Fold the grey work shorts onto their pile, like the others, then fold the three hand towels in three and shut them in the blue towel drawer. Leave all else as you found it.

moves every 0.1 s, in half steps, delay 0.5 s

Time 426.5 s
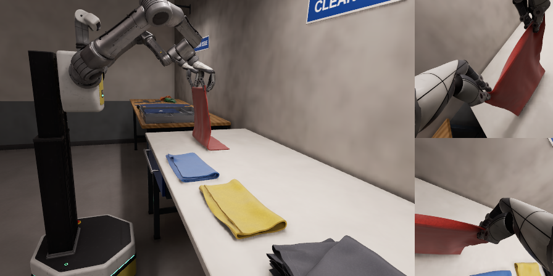C514 R498520588508600503600492499000t517540635i524553635m506554636r489552631e444442506 L478520646508600503401507509000t517459634i527445636m505447636r489449631e378439695

Rt504534485 Lt504469486
Rt504534485 Lt504469486
Rt504534485 Lt504469486
Rt504534485 Lt504469486
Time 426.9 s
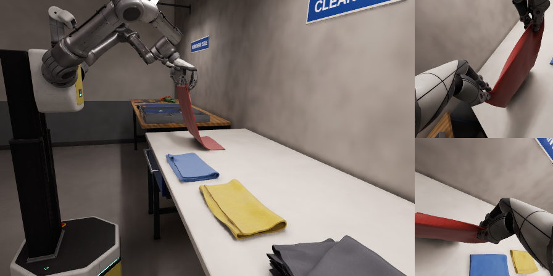C514 R477519581509600503600491499000t517540635i524553635m506554636r489552631e425442500 L457518638509600503401508509000t517459634i527445636m505447636r489449631e360439688

Rt504534485 Lt504469486
Rt504534485 Lt504469486
Rt504534485 Lt504469486
Rt504534485 Lt504469486
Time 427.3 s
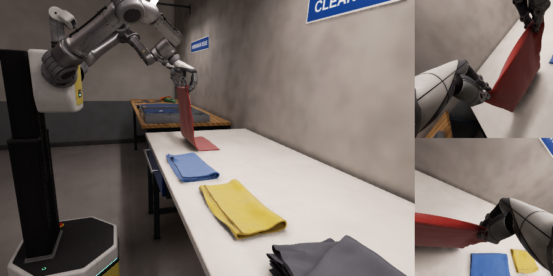C514 R478520581508600503600492499000t517540635i524553635m506554636r489552631e424442500 L458520639508600503401507509000t517459634i527445636m505447636r489449631e358439687

Rt504534485 Lt504469486
Rt504534485 Lt504469486
Rt504534485 Lt504469486
Rt504534485 Lt504469486
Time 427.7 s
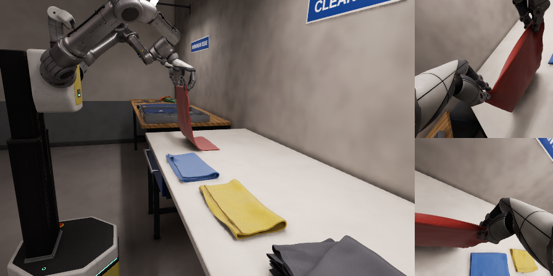C514 R477519581508600503600492499000t517540635i524553635m506554636r489552631e424442500 L456519638508600503401508509000t517459634i527445636m505447636r489449631e358439687

Rt504534485 Lt504469486
Rt504534485 Lt504469486
Rt504534485 Lt504469486
Rt504534485 Lt504469486
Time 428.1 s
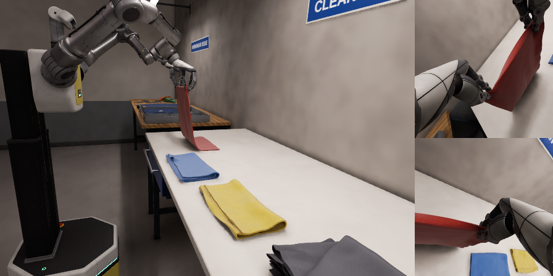C514 R477519581508600503600492499000t517540635i524553635m506554636r489552631e424442500 L457519638508600503401508509000t517459634i527445636m505447636r489449631e358439687

Rt504534485 Lt504469486
Rt504534485 Lt504469486
Rt504534485 Lt504469486
R496502500t504534485 L496502500t504469486
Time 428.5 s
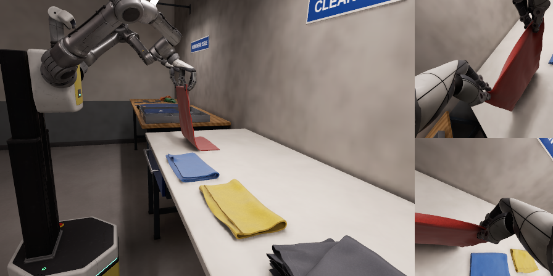C514 R477519581508600503600492499000t517540635i524553635m506554636r489552631e424442500 L457519638508600503401508509000t517459634i527445636m505447636r489449631e358439687

R492506497t504534485 L492506497t504469486
R486514495500500502500t504534485 L486514497500500502500t504469486
R479526492500500504500t504534485 L478526494498500504500t504469486
R473536490498500504500t504534485 L473538492498500504500t504469486
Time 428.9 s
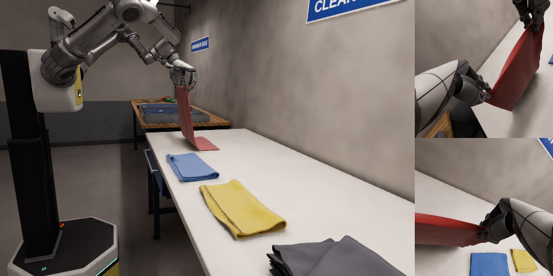C514 R477519581508600503600492499000t517540635i524553635m506554636r489552631e424442500 L457519638508600503401508509000t517459634i527445636m505447636r489449631e358439687

R467544489498500504500t504534485 L467544489500500504500t504469486
R465548489497500506500t504534485 L465548491499502506500t504469486
R465548487497500506500t504534485 L463550489497502506500t504469486
R465546487497500506500t504534485 L465548489497500506500t504469486e511522509
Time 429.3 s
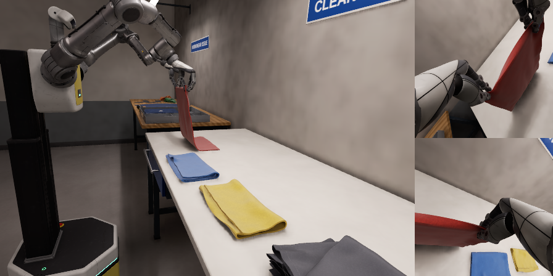C514 R476521580508600503600493499000t517540635i524553635m506554636r489552631e424442499 L456521638508600503401507509000t517459634i527445636m505447636r489449631e358440688

R467542489497500506500t504534485 L469542491497500506500t504469486
R475532492t504534485 L475532492t504469486
R483520492498500504500t504534485 L482522494t504469486
R490510495t504534485 L488512497500500502500t504469486
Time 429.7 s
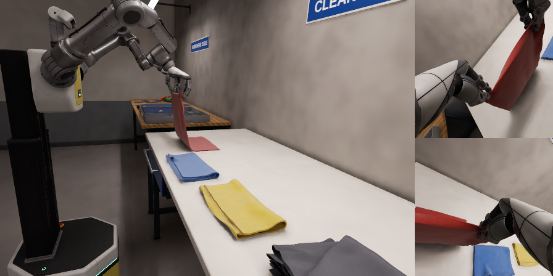C514 R470530578504600502600496499000t517540635i524553635m506554636r489552631e425445499 L450530635505600502401504509000t517459635i527445636m505447636r489449631e359444691

Rt504534485 Lt504469486
Rt504534485 Lt504469486
Rt504534485 Lt504469486
Rt504534485 Lt504469486
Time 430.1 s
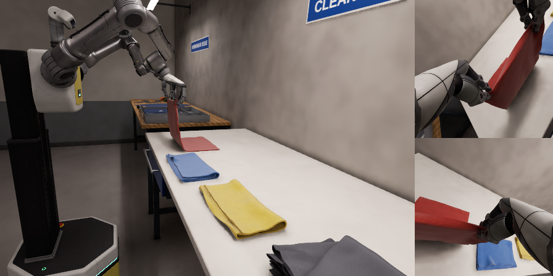C514 R464539576501600501600499499000t517540635i524553635m506554636r489552631e427447500 L444539633501600500400501509000t517459635i527445636m505447636r489449631e361449693

Rt504534485 Lt504469486
Rt504534485 Lt504469486
Rt504534485 Lt504469486
Rt504534485 Lt504469486
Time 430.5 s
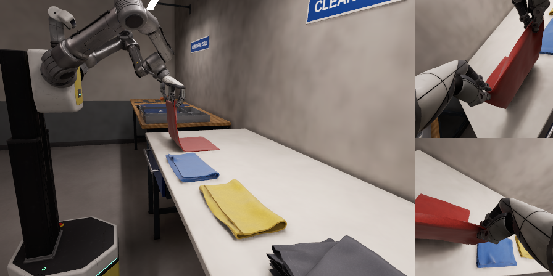C514 R463540576500600500600500499000t517540635i524553635m506554636r489552631e428448500 L442541633500600500400500509000t517459635i527445636m505447636r489449631e361450694

Rt504534485 Lt504469486
Rt504534485 Lt504469486
R496500498t504534485 L496500500t504469486
R492504495t504534485 L492504497t504469486
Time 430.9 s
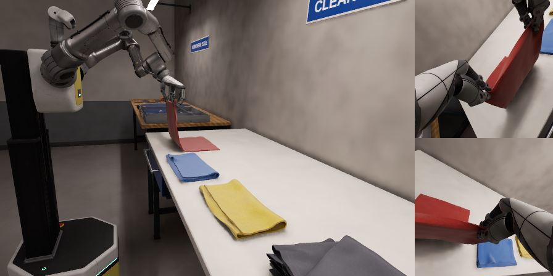C514 R463540576500600500600500499000t517540635i524553635m506554636r489552631e428448500 L442541633500600500400500509000t517459635i527445636m505447636r489449631e361450694

R489512493500500502500t504534485 L488510495500498502500t504469486
R483520488500498504500t504534485e504506500 L483520488498496504500t504469486
R477530484500498504500t504534485 L475530484498494504500t504469486
R472538481500498504500t504534485 L472538481499494506500t504469486
R470542481497496506500t504534485 L470544481499494506500t504469486
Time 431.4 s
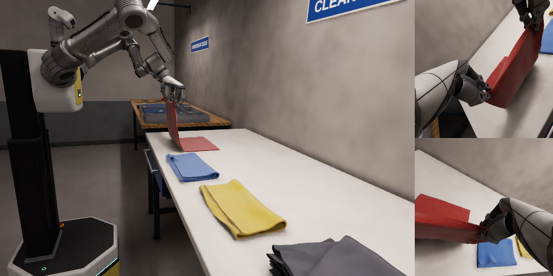C514 R462541575500600500600500499000t517540635i524553635m506554636r489552631e428448500 L442541633500600500400500509000t517459635i527445636m505447636r489449631e361450694

R469544483497496506500t504534485 L469546483497494506500t504469486
R469546485497498506500t504534485 L469546487497494506500t504469486e520530498
R469548487t504534485 L469548489500496504500t504469486e520532500
R469550489t504534485i496482492 L469550489t504469486e520542504
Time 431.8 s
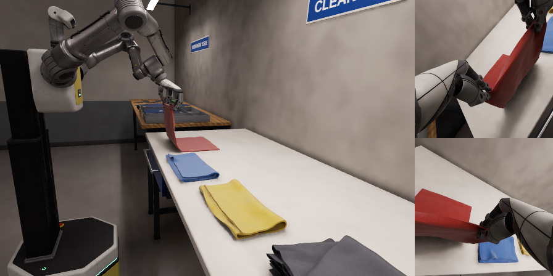C514 R459546573498600500600502500000t517540635i524553635m506554636r489552631e428448499 L438546630498600499400498506000t517459635i527445636m505447636r489449631e363452694

R471550491t504534485 L471550491t504469486e517548510
R478550494t504534485 L476550494500500498500t504469486e517548508
R492548497502498496500t504534485 L490550497500500496500t504469486
R506548501503500494500t504534485 L506550503503500494500t504469486
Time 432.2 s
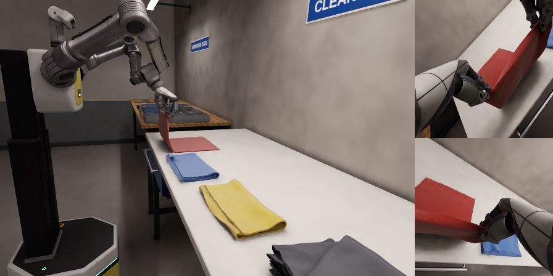C514 R453556570494600498600506502000t517540635i524553635m506554636r489552631e430452499 L432556627494600498400494501000t517459635i527445636m505447636r489449631e367458694

R520546506503500492500t504534485 L521548508503500492500t504469486
R531544511503500490500t504534485 L531544513503500490500t504469486
R537544513503500488500t504534485e518538528 L537544513503500490500t504469486
R539540514503500488500t504534485e516536528 L539542514503500490500t504469486
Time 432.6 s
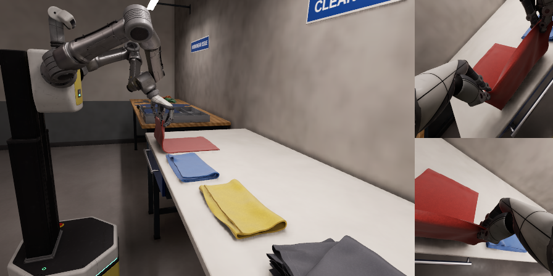C514 R448567568494600498600506502000t517540635i524553635m506554636r489552631e434458502 L427566625495600498400495501000t517459635i527445636m505447636r489449631e371467696

R537538513503500490500t504534485e514538523 L537540513503500490500t504469486
R537538511505500490500t504534485e512540519 L535538513503500488500t504469486
R537536511505500488500t504534485e512540519 L537536515503500488500t504469486
R537536511503500488500t504534485 L539536516503500490500t504469486
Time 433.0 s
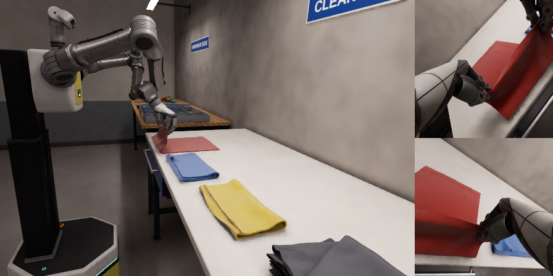C514 R453577570499600500600501503000t517540635i524553635m506554636r489552631e437466506 L433577627500600500400500501000t517459635i527445636m505447636r489449631e374479696

R539534514503500488500t504534485 L539534514503500490500t504469486e511540493
R541532514503500490500t504534485 L539532514503500490500t504469486e511538491
R537528511503500490500t504534485 L537528513503500490500t504469486e509538493
R531520509503500492500t504534485e505522509 L531522513503500490500t504469486e507532495
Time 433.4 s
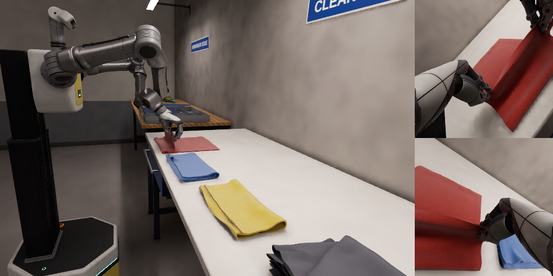C514 R462586573506600503600494503000t517540635i524553635m506554636r489552631e440473511 L441586630507600502400507501000t517459635i527445636m505447636r489449631e377488696

R519514508503500494500t504534485e503524508 L521514508t504469486e503524494
R512504505t504534485 L512506505t504469486
Rt504534485 L504500502500500498500t504469486
Rt504533485 Lt504469486
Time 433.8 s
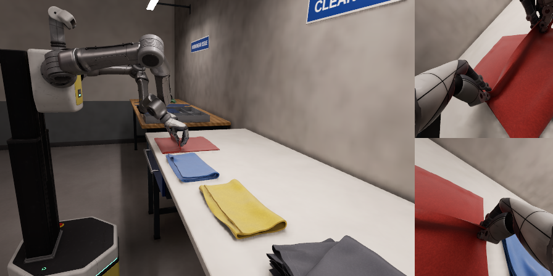C514 R470593576513599504599487503000t517540635i524554635m506554636r489552631e442481515 L450593633513599505401513501000t517459635i527445636m505447636r489449631e379496695

Rt504534485 Lt504469486
Rt504534485 Lt504469486
Rt504534485 Lt504469486
Rt504534485 Lt504469486
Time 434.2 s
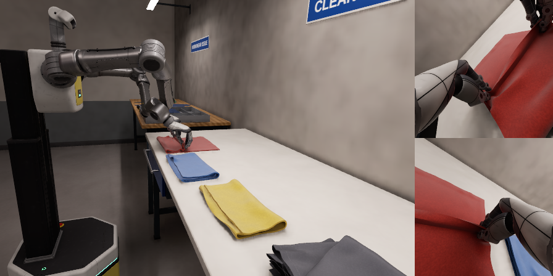C514 R475596577516599505599484503000t517540635i524554635m506554636r489552631e443485516 L454596635516599506401516501000t517459635i527445636m505447636r489449631e380501694

R500500498t504534485 Lt504469486
R500500496t504534485 Lt504469486
Rt504534485 Lt504469486
Rt504534485 Lt504469486
Rt504534485 Lt504469486
Rt504534485 Lt504469486
Rt504534485 Lt504469486
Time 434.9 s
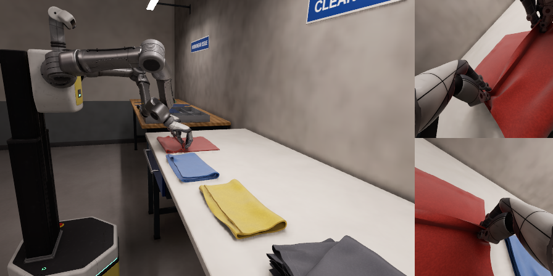C514 R475596577516599506599484502000t517540635i524554635m506554636r489552631e443485516 L454596635516598506401516501000t517459635i527445636m505447636r489449631e380501694

Rt504534485 Lt504469486
Rt504534485 Lt504469486
Rt504534485 Lt504469486
Rt504534485 Lt504469486
Rt504533485 Lt504470486
Rt503524490i498489495m500497497r500505501 Lt502478491i495511495m501505496r500495501
Rt500505497i501507501m500511500r500515501 Lt499497497i499494500m502489500r500489500
Rt498489499i500518500m500516500r500519501 Lt498513500i499485500m502482499r500479500
Rt498485499i500518500m500513499r500514500 Lt497517500i499484499r500485500
Rt497484500i500516499m500512500r500509499 Lt497516501i499485499m500487499r500492499
Rt499493500i500506499m500507500r500505499 Lt499506500i499493499m500494500r500494500
Rt500499501 Lt500501500i500499500
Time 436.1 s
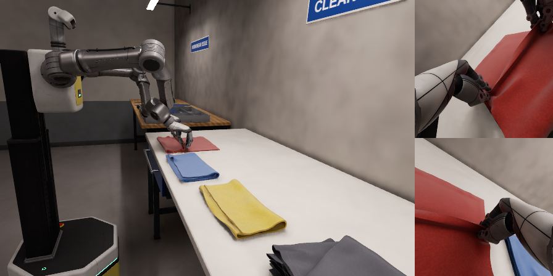C514 R475596577516599506599484502000t517540635i525555636m506555635r489555631e443485516 L454596635516598506401516501000t517458634i526443637m505445636r489446632e380501694

Ri500499500m500501500 Lt500499500
Rt500501500 Lr500499500
Lm500501500
hold
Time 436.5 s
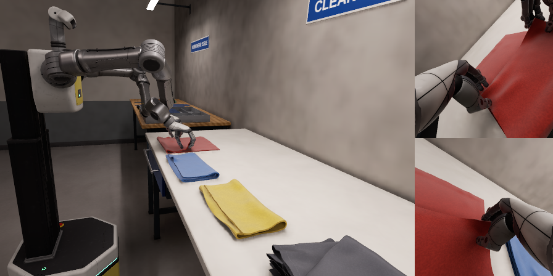C514 R475596577516599506599484502031t515526634i525575635m506573635r489573631e443485516 L454596635516598506401516501032t515474634i525425635m507426635r489429631e379501694

hold
R502498502500500498500 L502498500500500498500
R506498503500498496500 L506498503500498496500
R512496505501494494500 L512498505500494496500
R518496506501492494500 L518496506501492494500
R525494508500492496500 L525494508500490496500
R531494509500492498500 L531494511498490498500
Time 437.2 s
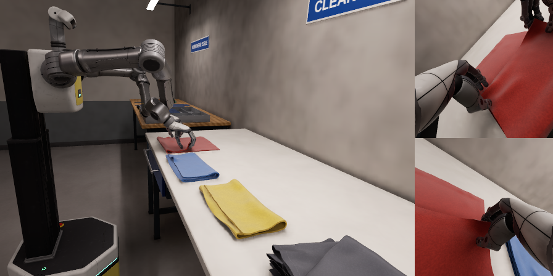C514 R475596577516599506599484502032t515527634i525574635m506575635r489575631e443485516 L454596635516598506401516501032t515473634i525425636m507426635r489425632e379501694

R533492511500492498500 L533492509498490498500e516498481
R533490511498492498500 L531492511498490498500
R531490511498490500500 L533488509498490498500
R531490509498490500500 L531490511498490500500
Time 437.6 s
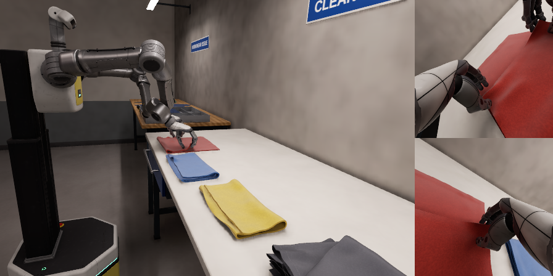C514 R478596578519598506598481506032t515527634i525574635m506575635r489575631e443486516 L457596636519598506402519498032t515473634i525425636m507426635r489425632e380503693

R531486509498492500500 L531488509498490500500
R531486511498492502500 L531486509498490502500
R531484511498492504500 L531484509498492504500
R531482511497494506500 L533480509497492506500e518478476
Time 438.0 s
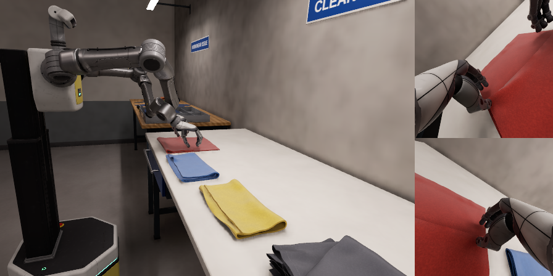C514 R485595581520598507597480512032t515527634i525574635m506575635r489575631e443485517 L464594638520598507403520491032t515474634i525425636m507426635r489425632e382502691

R531478509497494508500 L531478509497492506500
R531478509497494508500e496486522 L532478507497492506500
R531478511497492506500e498488526 L531478509497492506500
R529484511497492506500e500498524 L531482509497492508500
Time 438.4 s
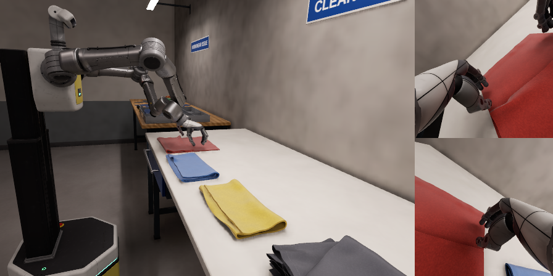C514 R492593583518598506596481518032t515527634i525574635m506575635r489575631e443483518 L471593640518598506403519483032t515473634i525425636m507426635r489425632e384502688

R531488511497494506500e501512510 L531488509497492508500
R531492509497494506500e506532499 L531492509497494506500
R531500509497496508500e506542497 L529500509497494506500
R531502509499496506500 L531502511497494506500
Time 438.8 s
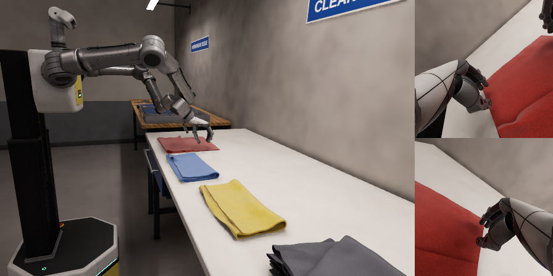C514 R499589585513599505596486523032t515527634i525574635m506575635r489575631e442480521 L478589642514599505404514477032t515473634i525425636m507426635r489425632e387497684

R529508511499496506500 L531506509497496506500
R529512509497494506500 L531510511498496504500
R527514508497496506500 L527514508500496504500
R521514508500496504500 L523514508500496504500
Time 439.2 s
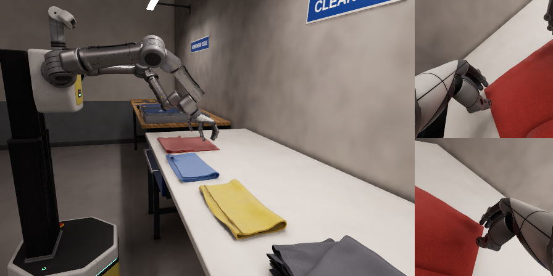C514 R505587588508600503595492529032t515527634i525574635m506575635r489575631e442481523 L485587644508600503404508472032t515473634i525425636m507426635r489425632e391495679

R514512505 L516510505
R508508503500498500500 L508506503500498502500
R502502502500500500500
L498498502
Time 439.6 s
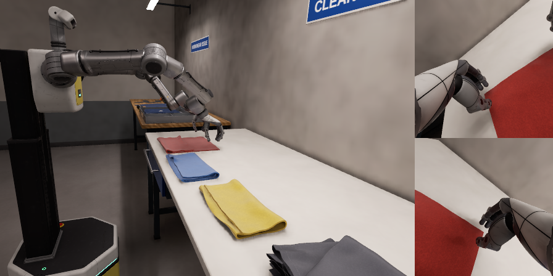C514 R512589590503600501595497532032t515527634i525574635m506575635r489575631e443489524 L492589646503600501405503469032t515473634i525425636m507426635r489425632e394497673

hold
hold
hold
hold
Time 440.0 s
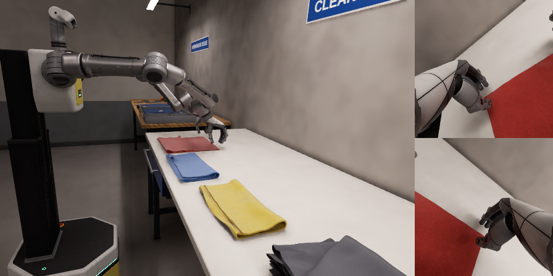C514 R517592591500600500594500533032t515527634i525574635m506575635r489575631e444497525 L496592647500600500406500467032t515473634i525425636m507426635r489425632e397500668

R496496502
R494494501 L494498497
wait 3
R496502500 L498502502
R494508499 L496508502
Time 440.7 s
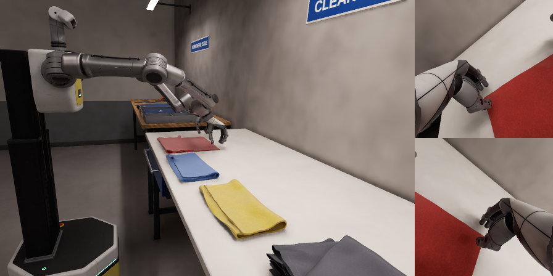C514 R517592591500600500594500533032t515527634i525574635m506575635r489575631e444497525 L497592647500600500406500466032t515473634i525425636m507426635r489425632e397500668

R494516499 L494516499e505514486
R494522499 L494522499
R494524499 L496524500
R496524500 L496524502
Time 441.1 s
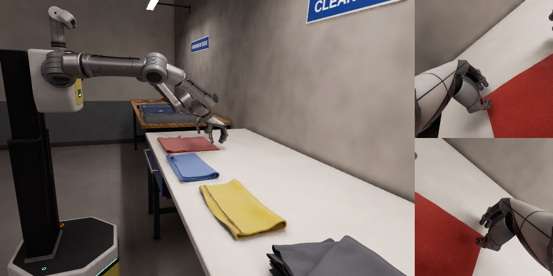C514 R517592591500600500594500533032t515527634i525574635m506575635r489575631e444497525 L496592647500600500406500466032t515473634i525425636m507426635r489425632e397500668

R494518501 L494518501
R494510501 L494512499
R496502500 L496504500
hold
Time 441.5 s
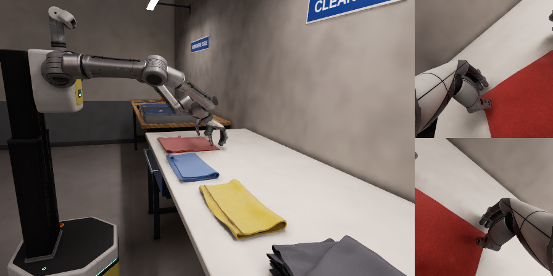C514 R516596591500600500594500533032t515527634i525574635m506575635r489575631e444499525 L496596647500600500406500466032t515473634i525425636m507426635r489425632e397502667

hold
R494504499t500501500i500499500m500499500r500499500 L496502500t500499500i500503500m500502500r500502500
Rt501504500i500496500m500495500r500496500 L494504499t501496500i500506500m500505500r500506500
R492506497i500496500 L492506499i500506500m500505500
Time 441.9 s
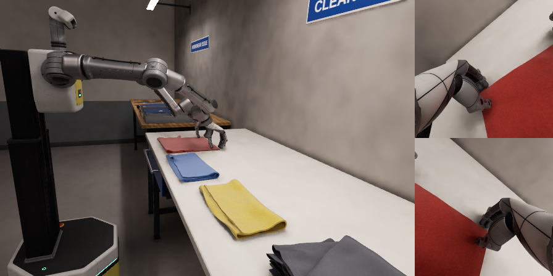C514 R516599591500600500594500533032t515527634i525574635m506575635r489575631e444502526 L496599647500600500406500466032t515473634i525425636m507426635r489425632e397505666

Rt501503500i500496500m500495500r500496500 L492506499i500506500m500505500r500506500
R492506499t500503500i500496500m500495500r500496500 L494506499t500497501i500506500m500505500r500506500
R494508499t500503500i500496500m500495500r500496500 L494506499t500497501i500506500m500505500r500506500
R494506499i500495500m500495500r500496500 L494506497t501496501i500506500m500505500r500506500
R492506499t500503500i500495500m500495500r500496500 L494508497t501495500i500507500m500505500r500506500
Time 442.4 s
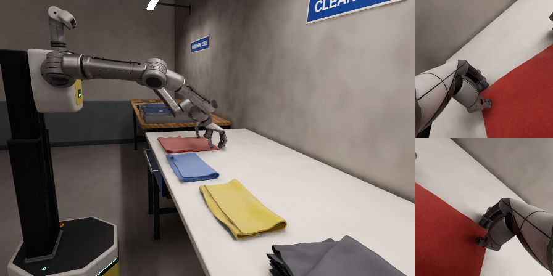C514 R516599591500600500594500533029t515528634i525573635m506573635r489573631e444502526 L495600647500600500406500466028t515472634i525428636m507428635r489427632e397506666

R492508499i500495500m500495500r500496500 L494508497t501494500i500507500m500505500r500506500
R492506499t500502501i500495500m500495500r500496500 L494508499t501494500i500507500m500506500r500506500
R494506497t500502501i500494500m500495500r500496500 L494508499t501494500i499507499m500506500r500506500
R494506497t500502501i500494500m500495500r500496500 L494508499t500498499m500507499r500506499
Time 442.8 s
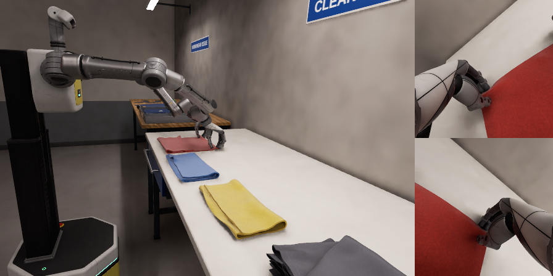C514 R515600591500600500594500533019t516532634i525568635m506567635r489568631e444502526 L495600647500600500406500466017t515468635i525436636m507434635r489435632e397506667

Rt501504500i499493499m500495500r500496500 Lm500508499
Rt501504500i499492498m500494499r500496500 Lt501490497i499505498m499504497
Rt500501500m500494499r500496500 Lt502478493i497511496m499505496r500501500
Rt501511497i498491497m500496498r500493500 Lt504468488i496516493m499508495
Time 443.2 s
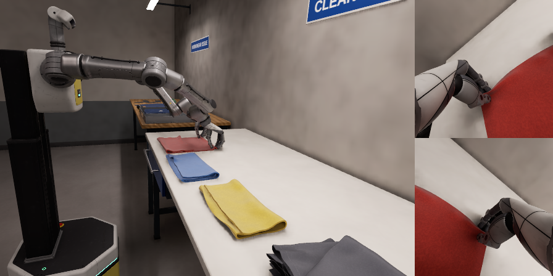C514 R514600590500600500594500533010t516536634i525562636m506560635r489563631e444501526 L494599647500600500406500467005t516463635i526443636m507440636r489443632e397505667

Rt502523492i496485495m499493496 Lt504467486i495518492m499510495
Rt504531487i495481492m499490494 Lt504467486
Rt504531487 Lt504468486
Rt504531487 Lt504468486
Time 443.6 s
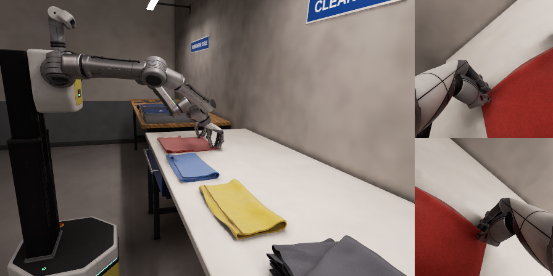C514 R514599590500600500594500533004t516537634i526558636m506556636r489558631e444501526 L494599646500600500406500466003t516464635i525446636m507444636r489448631e396505668

Rt504531487m499488494 Lt504467486m500511495
R496508500t504532487 Lt504467486
Rt504532487 Lt504467486
Rt504532487m500487494 Lt504467486i494518492m500512494
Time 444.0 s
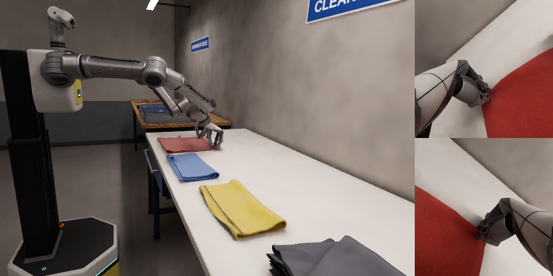C514 R514599590500600500594500533001t516538634i525555636m506556636r489551631e444501526 L493600646500600500406500466001t517461635i526446636m506442636r489449631e396505668

Rt504531487i492484493 Lt504467486
Rt504532487 Lt504467486
Rt504532486 Lt504467486
R494508497t504533486 L496506500t504467486
R494504497t504533486m499486493 L494502499t504467486
R490496497t504533486 L490496499t504467486
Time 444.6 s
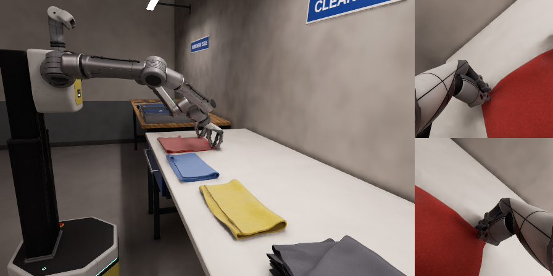C514 R514599590500600500594500533000t517539634i528553635m506556637r489551631e444501526 L493599646500600500406500466001t517461635i526446636m506442636r489449631e396505668

R484488495t504533486 L484486497t504467486
R478478494t504533486 L480474494t504467486
R474466494t504533486i492485493 L476466494t504467486
R473462492t504533486 L474464494t504467486e497468510
